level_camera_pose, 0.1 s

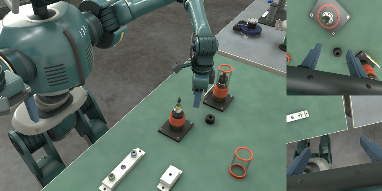R -276 424 380, 0 100 0, -60 0 -80, 110. L 185 631 729, 0 100 1, 15 -1 99, 56. Base. Camera 767, 0 65 76, 100 0 0
R431606345500600500440500420110 L546658432500600501515499599056 B500500500

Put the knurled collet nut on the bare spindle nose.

L554666435500600501499499600056
